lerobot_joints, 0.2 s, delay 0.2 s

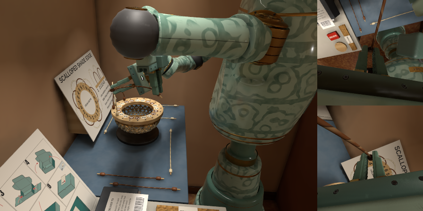R joints 49 8 -76 102 11 -70 7, 487 130 287, 78 51 -36, 45 -7 89, 12. L joints 101 46 -98 127 139 -109 99, 309 180 332, -19 5 -98, -27 -96 0, 12. Torso joints 449. Base. Camera 92 882 651, 26 -85 -46, -95 -30 3
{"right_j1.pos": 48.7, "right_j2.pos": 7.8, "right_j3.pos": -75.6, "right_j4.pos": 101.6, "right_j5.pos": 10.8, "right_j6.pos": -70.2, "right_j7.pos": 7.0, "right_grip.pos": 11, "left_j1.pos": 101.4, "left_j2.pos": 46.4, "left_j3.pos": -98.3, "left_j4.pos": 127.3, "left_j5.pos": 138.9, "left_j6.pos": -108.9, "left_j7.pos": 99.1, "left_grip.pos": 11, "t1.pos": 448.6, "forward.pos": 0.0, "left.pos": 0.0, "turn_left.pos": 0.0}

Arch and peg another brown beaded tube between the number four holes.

{"right_j1.pos": 48.0, "right_j2.pos": 8.5, "right_j3.pos": -70.0, "right_j4.pos": 105.5, "right_j5.pos": 21.3, "right_j6.pos": -78.7, "right_j7.pos": 9.3, "right_grip.pos": 0, "left_j1.pos": 98.3, "left_j2.pos": 47.6, "left_j3.pos": -92.6, "left_j4.pos": 128.7, "left_j5.pos": 133.9, "left_j6.pos": -109.9, "left_j7.pos": 92.1, "left_grip.pos": 0, "t1.pos": 446.2, "forward.pos": 0.0, "left.pos": 0.0, "turn_left.pos": 0.0}
